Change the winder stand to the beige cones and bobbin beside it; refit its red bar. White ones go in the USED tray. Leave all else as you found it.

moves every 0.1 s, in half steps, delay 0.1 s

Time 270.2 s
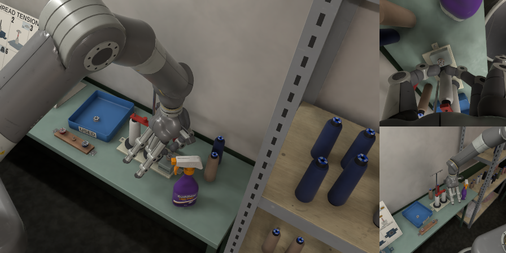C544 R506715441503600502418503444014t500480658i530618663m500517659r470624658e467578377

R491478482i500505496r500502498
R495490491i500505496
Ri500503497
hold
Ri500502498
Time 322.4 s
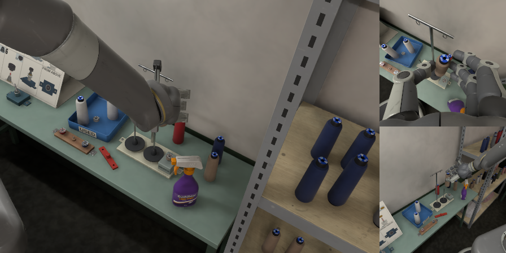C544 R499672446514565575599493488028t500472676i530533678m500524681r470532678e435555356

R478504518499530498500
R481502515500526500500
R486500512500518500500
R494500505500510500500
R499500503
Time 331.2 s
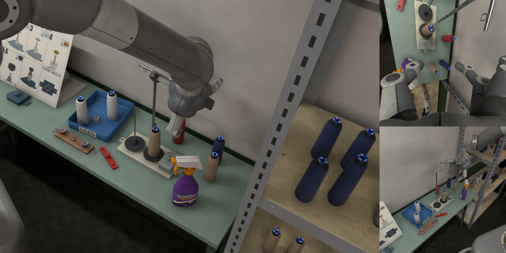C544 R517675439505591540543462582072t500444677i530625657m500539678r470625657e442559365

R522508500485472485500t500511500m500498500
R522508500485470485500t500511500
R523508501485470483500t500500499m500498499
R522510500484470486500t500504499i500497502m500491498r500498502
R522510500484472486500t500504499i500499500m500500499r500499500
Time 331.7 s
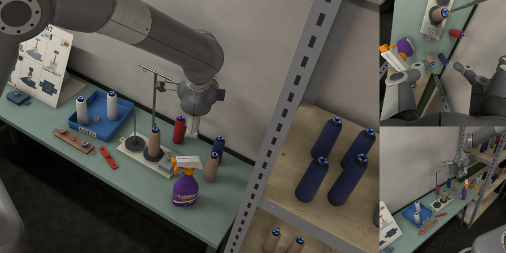C544 R524677438509595529512470595058t500454676i530625657m500536678r470625657e446562369

R524512499485472485500t500505500i500501499m500502501
R523520497485470485500t500505500
R527532491485470485500t500505499i500499501m500492499r500502498
R529544487485472485500t500502500i500500501m500501500r500503497
R529552483485474485500r500503497
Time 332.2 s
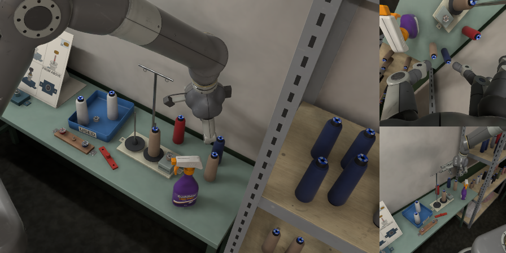C544 R531684437515597519482484597048t500461675i530624657m500532677r470619662e451565373

R526552484487478489500r500503497
R519542485491484491500r500503497
R512526489495492494500r500503497
R504510495r500504496
R502504499
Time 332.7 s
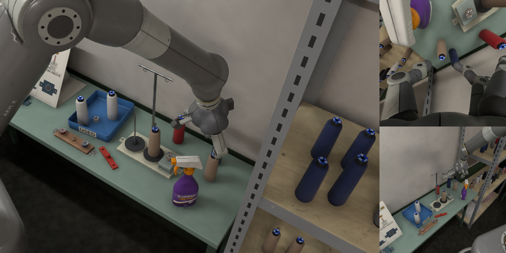C544 R536695433521597513466495594052t500461676i530625657m500536678r470616665e456570377

Rr500506495
hold
hold
R504520503r500505496
R507544505501500502500r500505496
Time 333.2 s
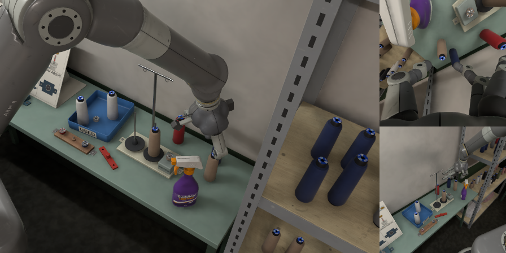C544 R537695433521597513466495594052t500461676i530625657m500537678r470618663e456570377

R510554506499502503500r500505496
R509548504r500504496
R506540503
R505534502
R504530503
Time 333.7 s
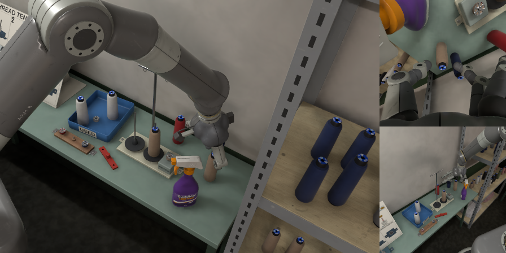C544 R539708434520597512467495594052t500461676i530625657m500537678r470624658e463577381

R502526504501500502500
R501514502
R502504499
hold
hold
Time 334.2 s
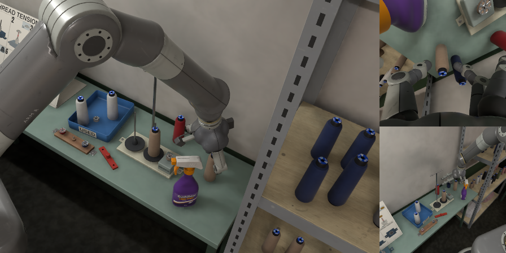C544 R539713435519597512467495594052t500461676i530625657m500537678r470624657e466580383

Rt500504500m500496500
Rt500512500m500488500
Rm500488500
Rt500512500m500488500
Rt500502499m500497499
Rt500504499i500497503m500493498r500497503
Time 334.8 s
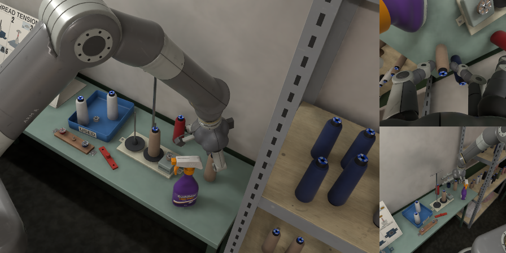C544 R539713435519597512467495594030t500472676i530625657m500525678r470624657e466580382

Rt500507497i500493506m500487495r500493506
Rt500509497i500493506m500486495r500493506
Rt500510497i500492506m500486495r500492506
Ri500492506r500492506
Ri500492506r500492506
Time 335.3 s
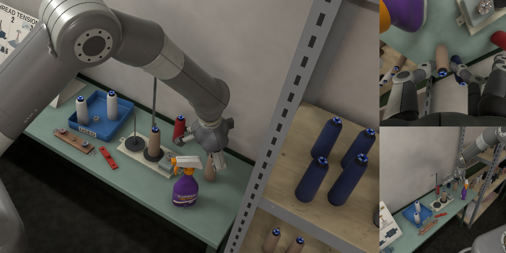C544 R539713435519597512467495594028t500472675i530618663m500523677r470618662e466580382

Ri500492505r500492505
Ri500492505r500492505
R500496500i500494504r500492505
R500480500i500493504r500492505
R500458500
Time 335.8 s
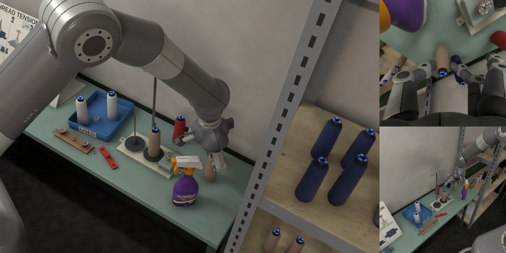C544 R539713435519597512467495594028t500473675i530605672m500523677r470605672e466580382

R500434500i500498501
R495420498i500498501r500499500
R479422495
R461434491500500500500
R437450487500498500500i500498500r500497501
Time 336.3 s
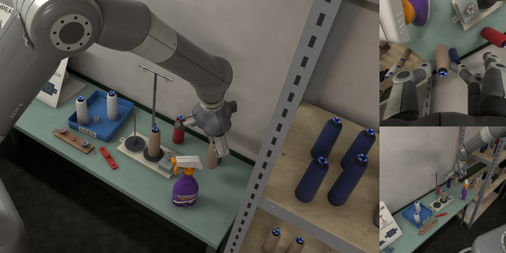C544 R538695434520597513467495594028t500473675i530600675m500523677r470599675e458572378

R417464482500496500500
R406472479i500498501r500496501
R403476478500496500500i500497501
R403476478
R402474481499496503500
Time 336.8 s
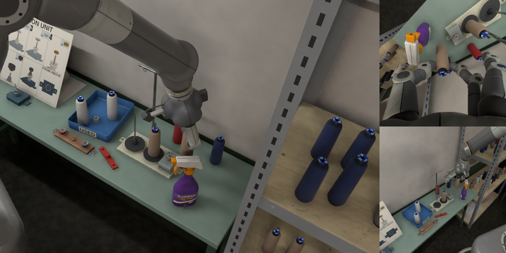C544 R515685429520597514464494593028t500473675i530597676m500523677r470594676e440559370

R402472490499496503500
R404470498500496500500
R408464514500494500500
R411460528501492502500
R425462546501492502500
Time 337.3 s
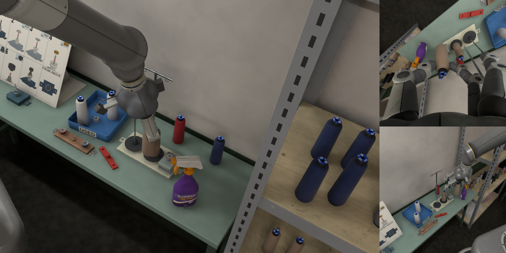C544 R489677428520597515460494592028t500473675i530594676m500523677r470594676e418552361

R440466563501492502500
R465476581501492502500
R489486591501492502500
R507496591
R516500584500496500500
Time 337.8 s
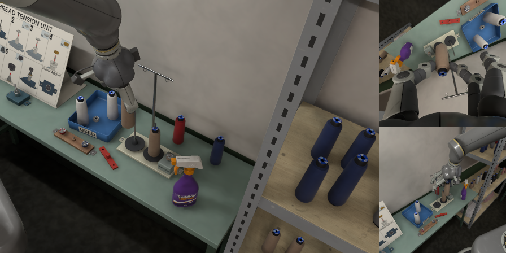C544 R476669446519597517454493588028t500473675i530594676m500523677r470594676e416552363

R515502564502496499500
R510502542
R506498520502498499500
R503498505
hold
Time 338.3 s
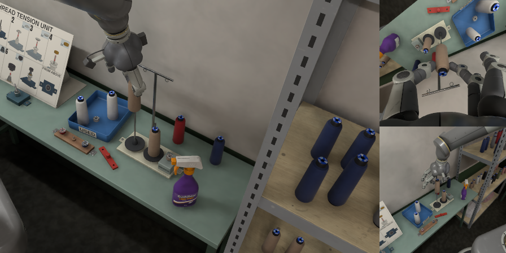C544 R479670461518597518451493587027t500473675i530594676m500523677r470594676e425555372

R500500500
hold
hold
hold
R500514500
R500530500
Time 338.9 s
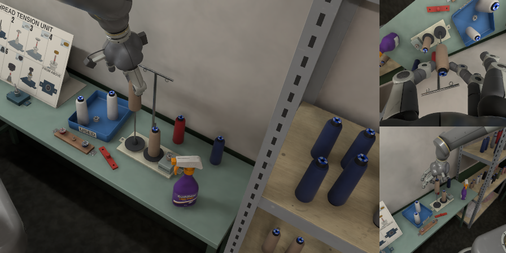C544 R479669461519597518451493587027t500473675i530594676m500523677r470594676e425555372

R501538502
R501540502
R500550500
R500564500
R501570502
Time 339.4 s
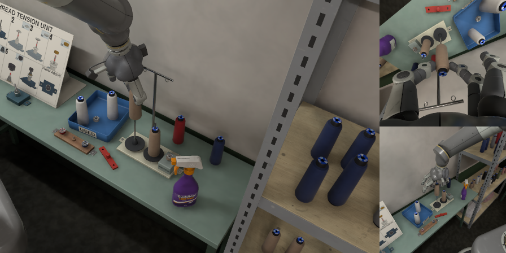C544 R479680461518597518451493587028t500473675i530594676m500523677r470594676e429557376

R503572501
R501566502
R501554502
R500540500501500502500
R499530498499500503500
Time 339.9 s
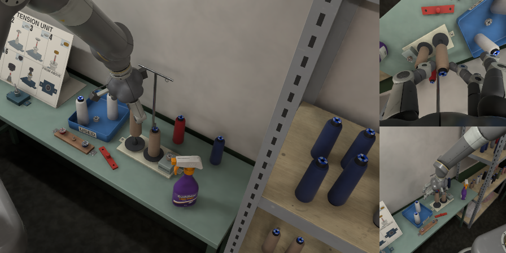C544 R479699462518597518451493587028t500473675i530594676m500523677r470594676e436563386

R499526498496500502500
R500524500
R501522502
R500520500500500500500
R500512500
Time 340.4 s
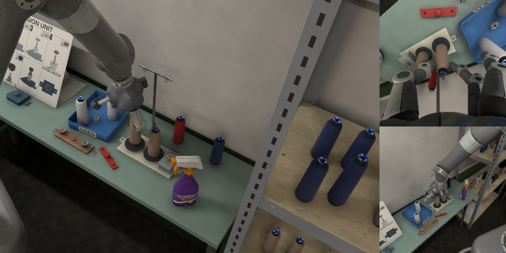C544 R479706462517597516451494587028t500473675i530594676m500523677r470594676e439566390

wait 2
Rt500507498m500490497
Rt500502499m500497499
Rt500499500m500501500
Rt500498500m500502500
Rt500497500m500503500
Rt500495500m500504500
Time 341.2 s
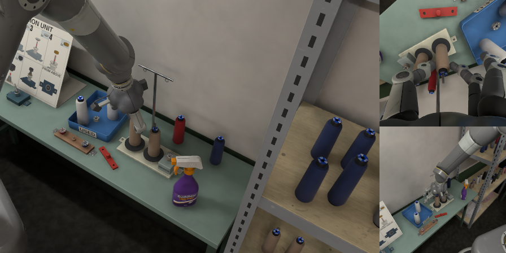C544 R479708462517597516451494587032t500471675i530594676m500526678r470594676e440567391

Rt500492500i500514493m500508500r500514493
Ri500517491r500517491
Ri500520488r500520488
Ri500517488m500502500r500514490
Ri500513490r500511492
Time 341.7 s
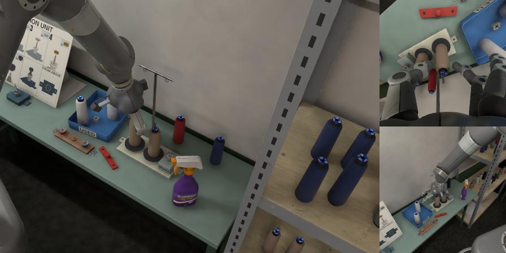C544 R479708462517597516451494587047t500463675i530614666m500534678r470613666e440567391

Rr500508494
hold
Rr500504497
Ri500501499
R496500497i500501499
R482496482
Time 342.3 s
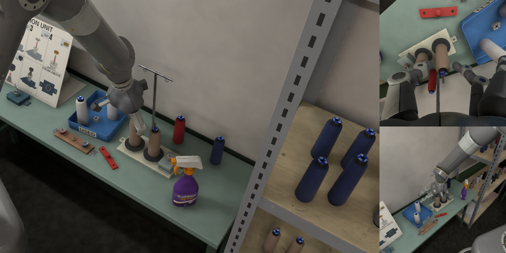C544 R479708462517597516451494587048t500463675i530624657m500534678r470625657e440567391

R465490467
R455488456498504501500
R454490459498508501500
R465494471497516499500
R476498483497522499500
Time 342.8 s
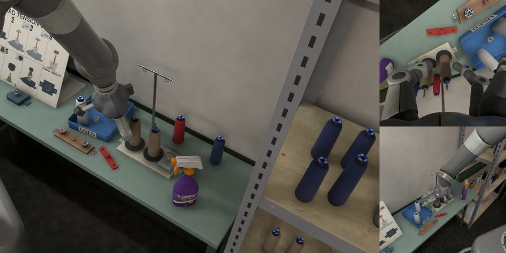C544 R469706453518597515455494589048t500463675i530624657m500534678r470625657e433562386

R482502491497528499500
R487504496496534497500
R487504497496536497500
R487504497496534497500
R487506496497534495500
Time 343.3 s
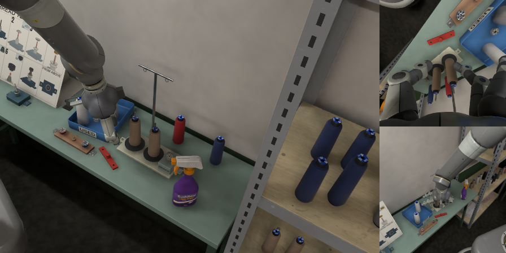C544 R465706451523597506484497599048t500463675i530624657m500534678r470625657e425561390

R482510496500534491500
R476518497501532484500
R471524497501528479500
R468528499502522474500e437520548
R467532497502516470500e432526551
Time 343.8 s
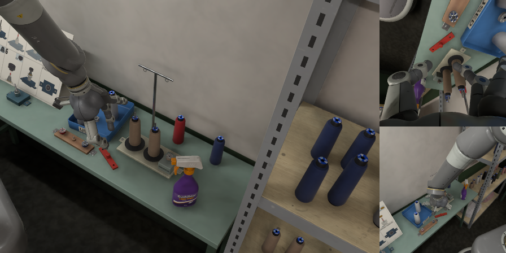C544 R460710450534594499511497599048t500463675i530624657m500534678r470625657e414564398

R467534497504510469500
R470532500502504470500
R477524499502502474500
R484516499502502483500
R493508499502500490500
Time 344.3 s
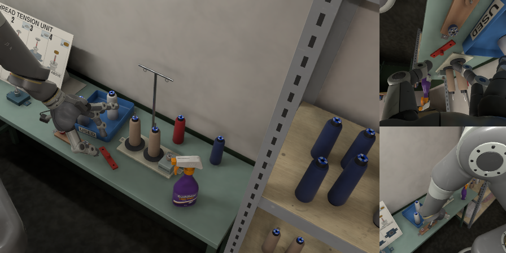C544 R452718449559581498519489598048t500463675i530624657m500534678r470625657e394573411

R497504499
hold
hold
hold
R509512500t500506500m500493500
R515526499t500511500m500489500
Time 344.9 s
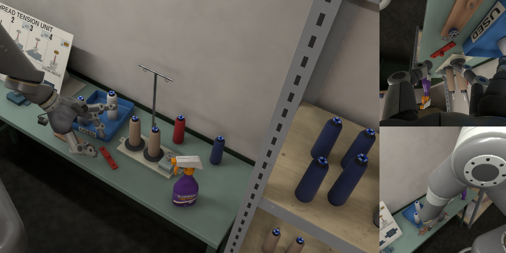C544 R452719449561579498518488598048t500463675i530624657m500534678r470625657e390575413

R518532500t500511500m500490500
R515528499t500501500i500499501m500497499r500499501
R517528498t500504499i500495504m500492498r500497503
R517528498t500499500i500501500m500500501r500500499
R513524500t500504499i500499501m500496499r500499500
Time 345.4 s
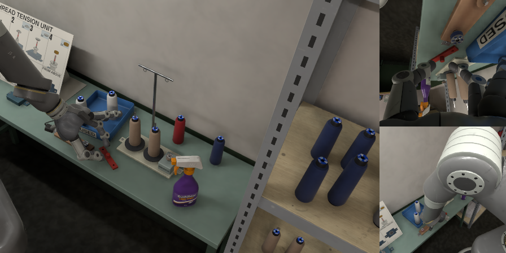C544 R456727449561579498518488598029t500472675i530623658m500523677r470624658e389581419

R509520500t500501501i500503498m500501501r500502498
R506510499i500501500m500498499r500501499
Rt500503499i500496504m500493498r500497503
Rt500507498i500492507m500486496r500493506
Rt500508497i500490508r500492506
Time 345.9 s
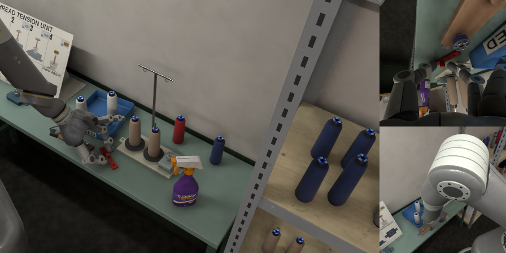C544 R458731449561579498518488598022t500474675i530623658m500520676r470623658e388585423

R500500500t500505499i500490508m500495499r500492506
Rt500501500i500492506m500501501r500492506
Ri500494504r500492505
Rt500501500i500499501m500499500r500492505
Rr500492505
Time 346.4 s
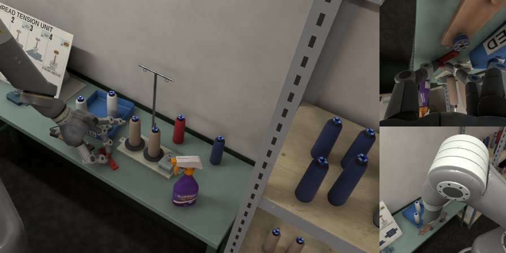C544 R459731449561579498518488598011t500478674i530610669m500513675r470611667e388585423

Ri500499500r500493504
Ri500500499m500498500r500493504
Rt500502500i500499501
R502500499500500504500i500494503m500497499r500496502
R503500501502500508500t500503500m500496499r500496502
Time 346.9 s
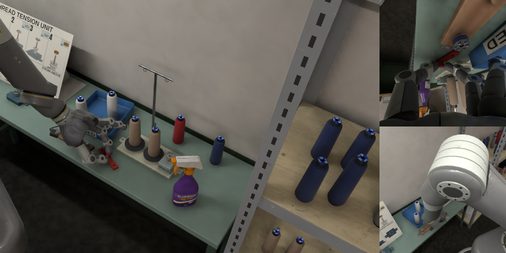C544 R459731449561579498518488598011t500478674i530609669m500513676r470600674e388585423

Ri500499500r500496502
hold
R500500500499500503500t500504499m500495498r500498501
R500500500
hold
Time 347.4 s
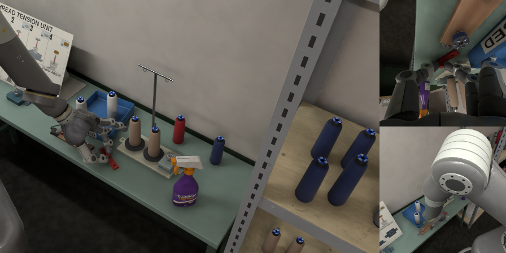C544 R459731449558582498519489598010t500479675i530601674m500512676r470596676e392583422

hold
R500492500m500495499r500499500
R500482500
R500470500i500506496
R502464499
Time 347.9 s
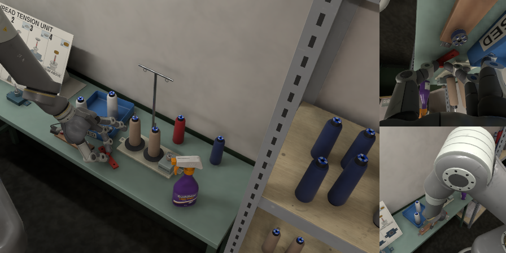C544 R459729449557582499519489598009t500479675i530601674m500512676r470594676e393581420

R502466499
R499472498
R499484498
R500494500
hold
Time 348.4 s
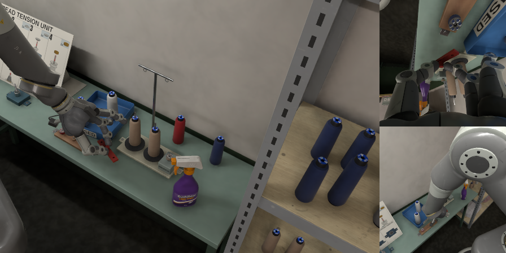C544 R459721449557582499519488598009t500479675i530602674m500512676r470594676e395575414

hold
hold
R507474501500492500500
R517446502500486500500
R526422502500482500500
R530408502500478500500
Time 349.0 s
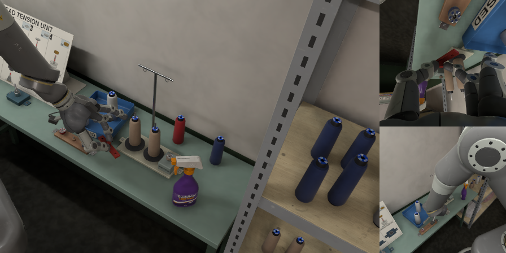C544 R460715449557582502513489598009t500479675i530602674m500512676r470594676e397571409

R534404505500476500500m500494497
R539410505498476501500
R553434511498478501500
R566458515500480500500
R569480521500484500500
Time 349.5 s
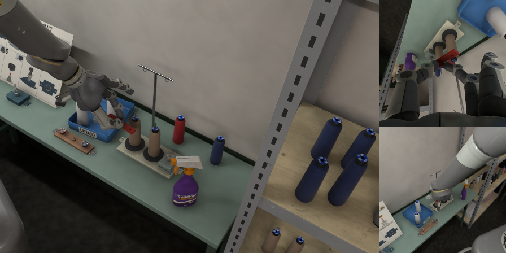C544 R471692451555583514492489599009t500479675i530602674m500511676r470594676e406557387

R561492522500488500500
R543498523500492500500
R528502519
R515502512
hold
